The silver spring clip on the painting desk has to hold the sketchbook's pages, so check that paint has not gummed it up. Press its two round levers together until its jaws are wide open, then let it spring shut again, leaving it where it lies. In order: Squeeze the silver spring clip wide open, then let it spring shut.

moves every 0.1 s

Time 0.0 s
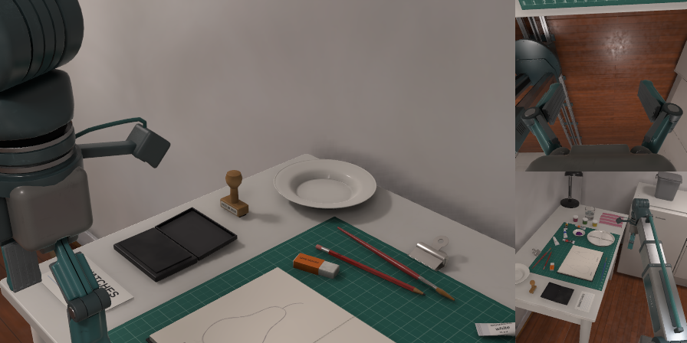C527 R462583356500600500567500425096e441534366

R500500500500500500460
R506501505500500500460
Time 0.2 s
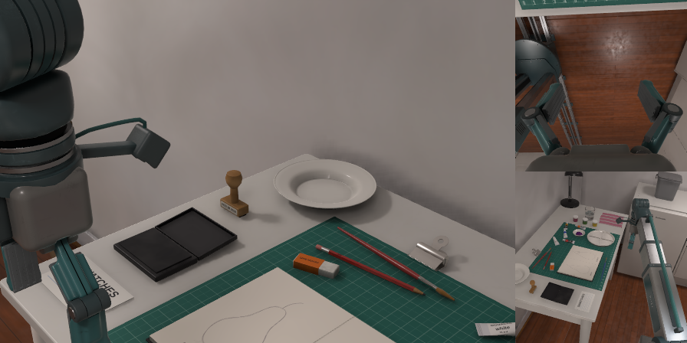C527 R462583356500600500567500425096e441534366

R514502514500500499460
R527505526501500499460
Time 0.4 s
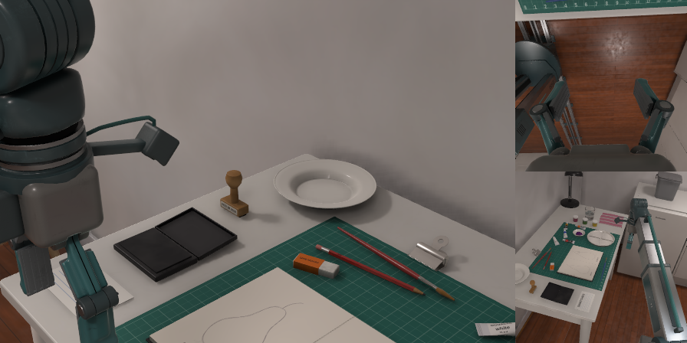C527 R464584358500600500567500425081e442534368

R537507537501500499460
R545508543502501499460
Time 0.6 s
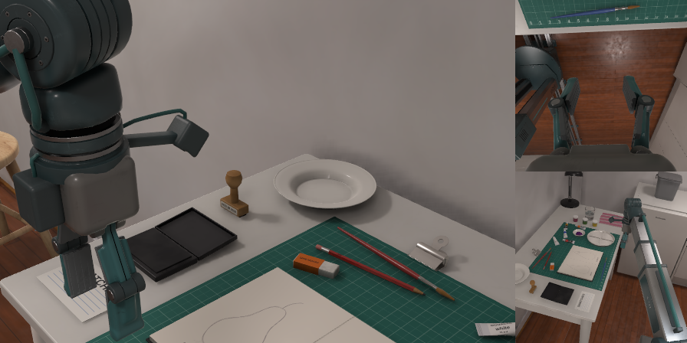C527 R471585365501600501567500425053e447535372

R548509547502501498460
R549510548502501498460
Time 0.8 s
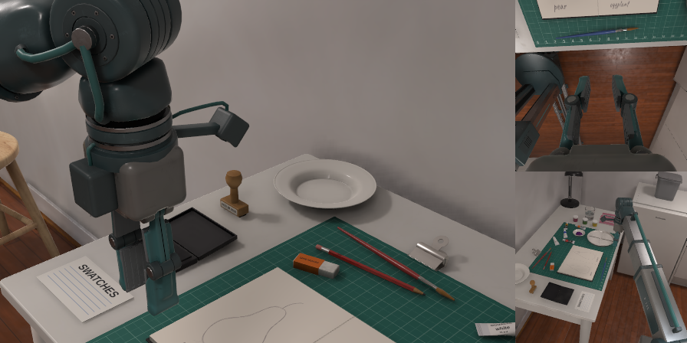C527 R479586373502600502566500425023e454536378

R549510548502500498469
R549510548502500498500
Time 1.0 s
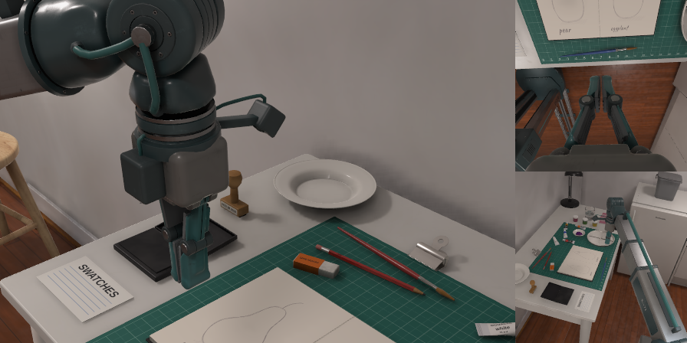C527 R487588381503600503566500425000e461538384

R548511548502500498500
R548511548502501497500
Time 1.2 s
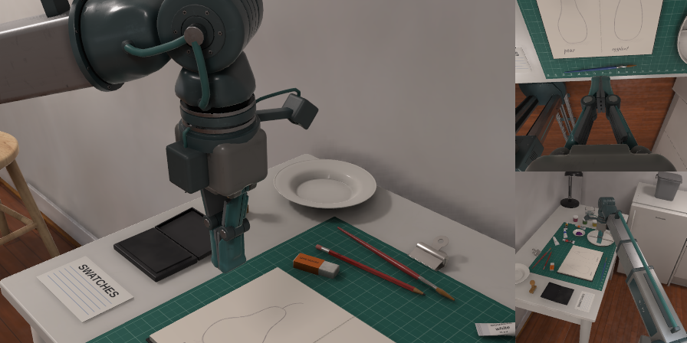C527 R495590389504600504566500425000e468539391

R548511547
R549512547502501498500
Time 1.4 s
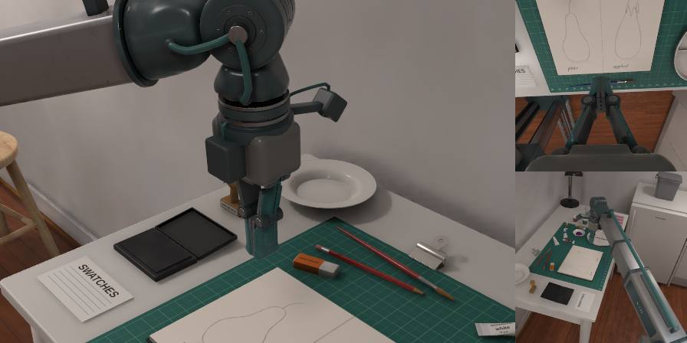C527 R503592397505600504565500424000e475540397

R549513547502500498500
R549513547502500498500
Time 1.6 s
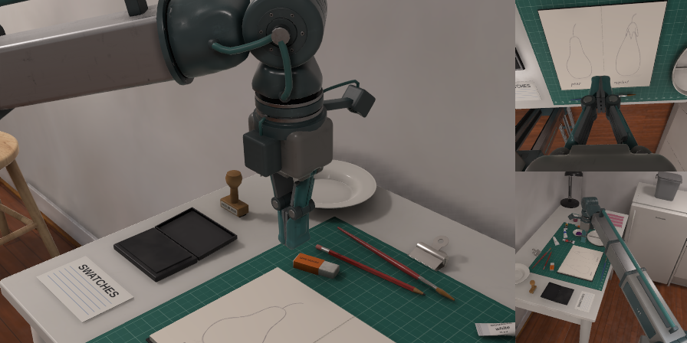C527 R512594405506600505565500424000e482542403

R548513547502500498500
R548515547502501498500
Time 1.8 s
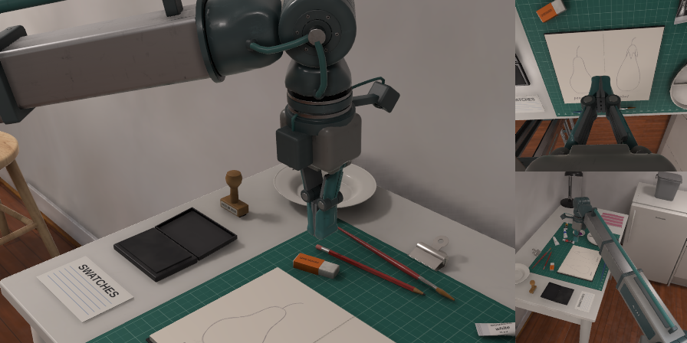C527 R520596413507600506565500424000e490544410

R548515547502501498500
R547516547501501497500
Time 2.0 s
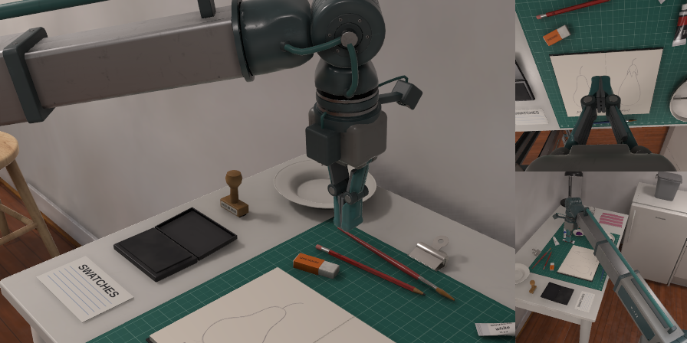C527 R528599421508599507565500424000e497546416

R547517546501500497500
R547519547502500498500
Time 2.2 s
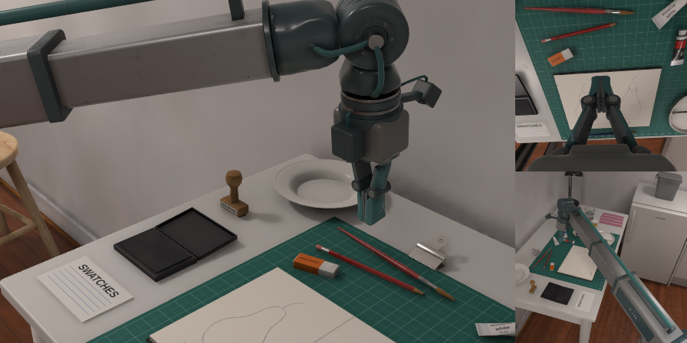C527 R536602428509599508565500424000e504549423

R547520546502500498500
R547522545502501498500
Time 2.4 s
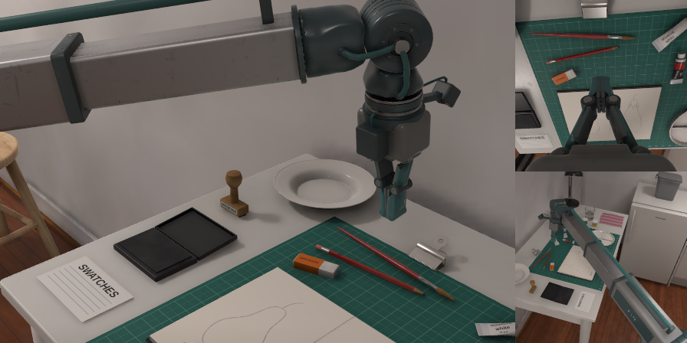C527 R544605436510599509564500424000e512552429

R546524545502501498500
R543524542502501498500
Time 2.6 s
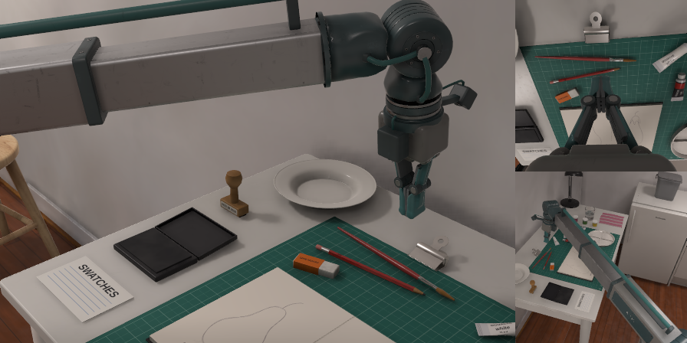C527 R550608442511599509564500423000e519555436

R539525538502500498500
R532523531
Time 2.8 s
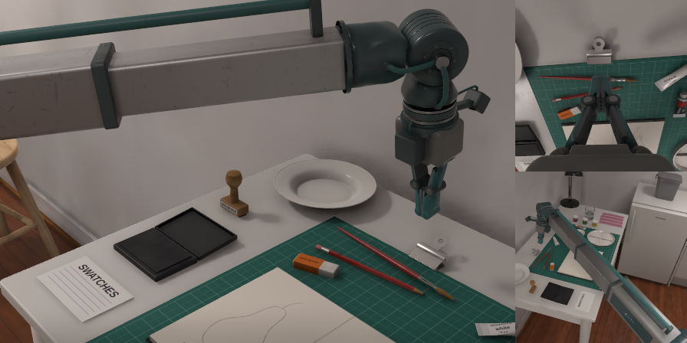C527 R558614450512599511564500423000e525559441

R524519524
R515514516
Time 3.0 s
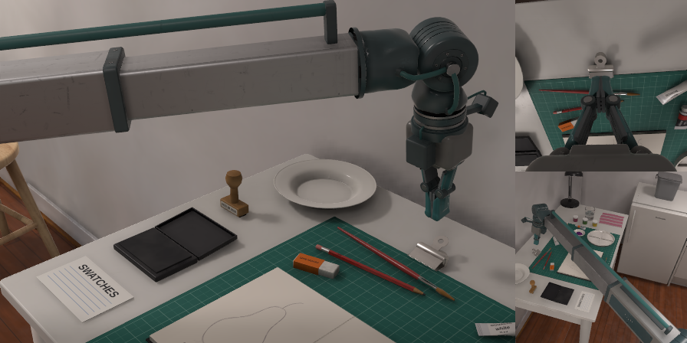C527 R562617454512599511564500423000e530562445

R508507508
hold
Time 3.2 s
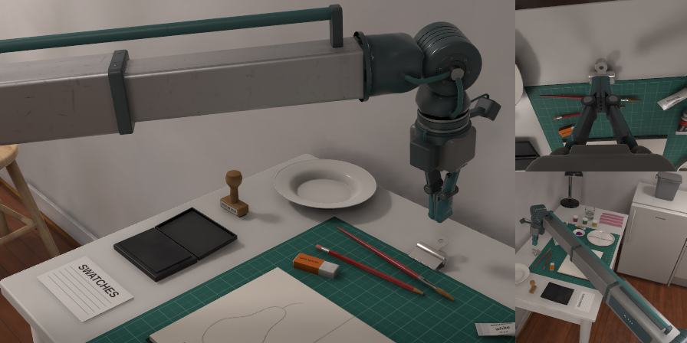C527 R563618456513599511564500423000e531564447

hold
R500500500500500499500
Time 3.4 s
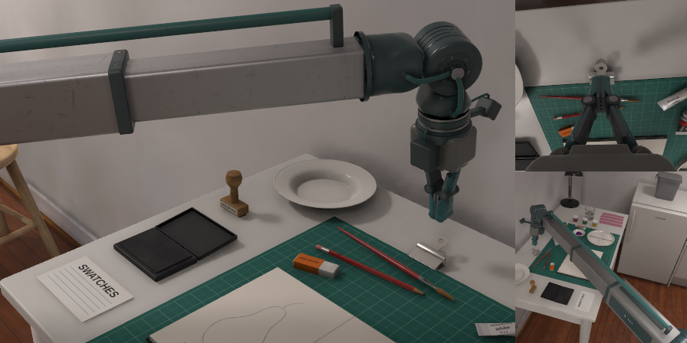C527 R563618456513599511564500423000e531564447

hold
hold
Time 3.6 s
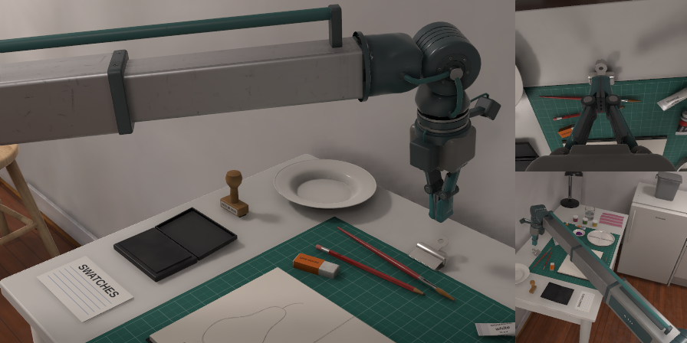C527 R563618456513598511564500423000e531564447

R503504503500501500500
R507509505
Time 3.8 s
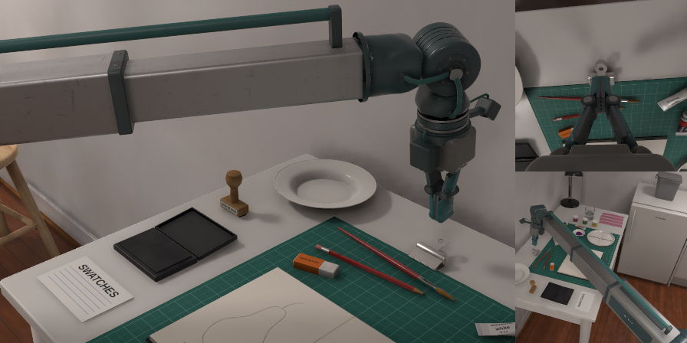C527 R564619456513598511564500423000e531564447

R510515508
R510518508500501500500
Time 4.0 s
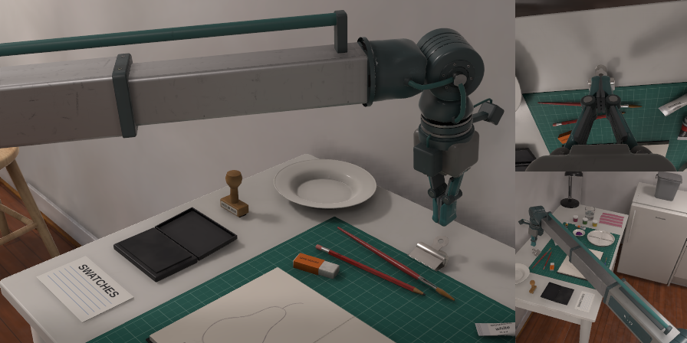C527 R566621457513599511563500423000e533566448

R507518506
R504516504
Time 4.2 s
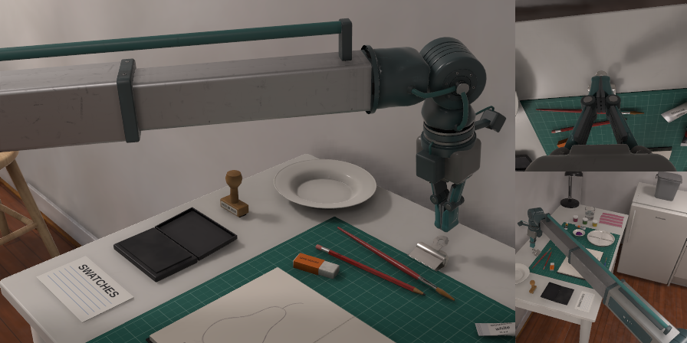C527 R567624458513599511563500422000e534569450

R503515502
R502515501
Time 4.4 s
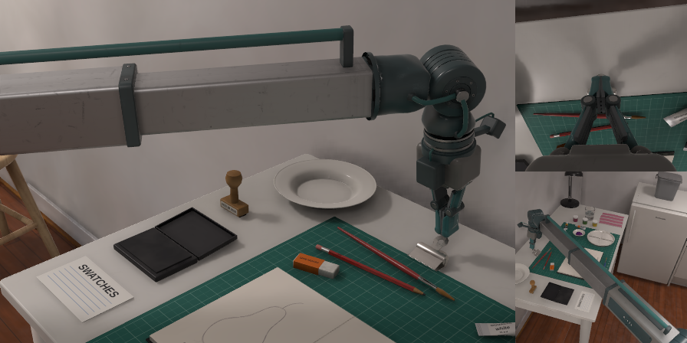C527 R567627459514598511563500422000e535571450

R502516501
R501517501
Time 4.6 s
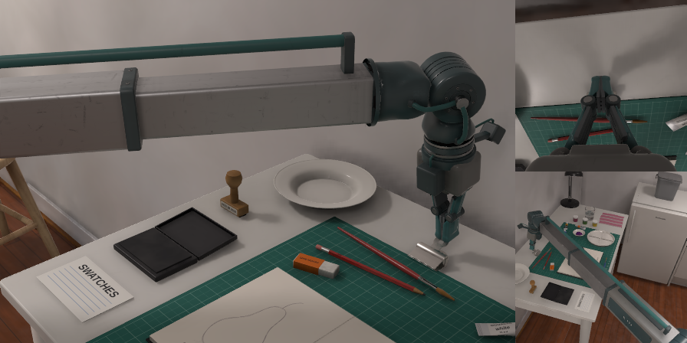C527 R568628459514598511563500422000e535573450

R501518501
R501520501
